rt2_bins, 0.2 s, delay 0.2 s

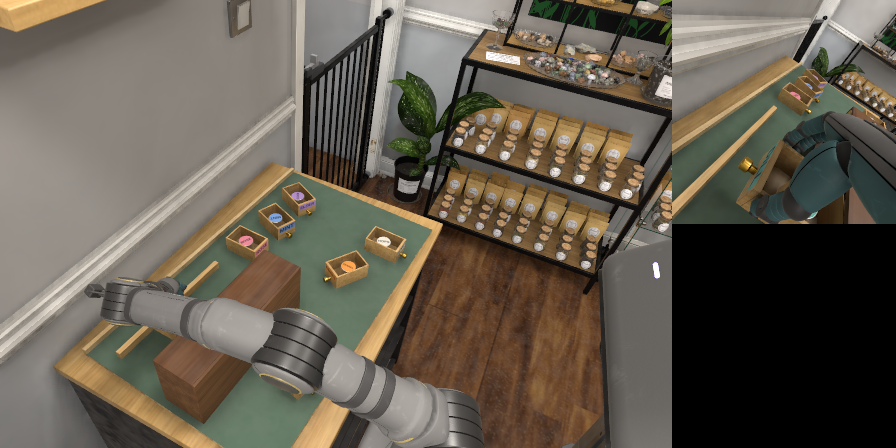R 630 -39 143, 28 0 -96, -1 -100 0, 53, tips 12 6 105, 18 71 105, 3 72 105. Base. Camera 100 366 939, 29 -68 -68, -89 -45 7

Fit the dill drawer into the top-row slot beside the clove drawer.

0 127 127 127 128 130 126 137 128 128 128 128 128 128 128 128 128 128 128 128
